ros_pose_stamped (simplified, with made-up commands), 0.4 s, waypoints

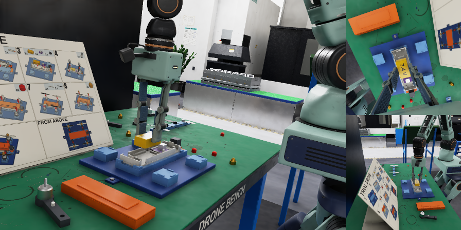R 374 261 94, 0 -1 -100, 100 -5 0, 33. Base. Camera -10 855 287, 47 -86 -21, -85 -50 13
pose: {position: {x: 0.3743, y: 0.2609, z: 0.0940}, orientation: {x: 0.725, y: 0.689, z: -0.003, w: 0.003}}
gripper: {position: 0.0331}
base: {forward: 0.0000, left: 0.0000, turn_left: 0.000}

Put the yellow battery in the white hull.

pose: {position: {x: 0.3744, y: 0.2627, z: 0.0755}, orientation: {x: 0.719, y: 0.695, z: 0.001, w: 0.005}}
gripper: {position: 0.0254}
base: {forward: -0.0001, left: -0.0002, turn_left: 0.000}
